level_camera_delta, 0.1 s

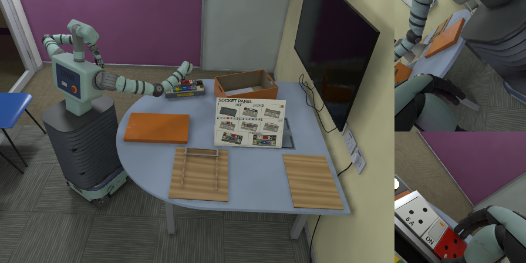R -83 1350 1997, 0 100 -1, -15 1 99, 41, tips 13 14 104, 20 67 106, 5 67 105. L -726 1289 2101, 0 100 0, -70 0 71, 54, tips 13 -6 104, 20 -72 106, 5 -73 105. Base. Camera 1419, 1 68 73, 100 -2 0

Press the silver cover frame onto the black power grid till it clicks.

R500500500500500500506t500495500i500501500m500501500 L500500500500500500499t500501500i500500500m500500500 B500500500
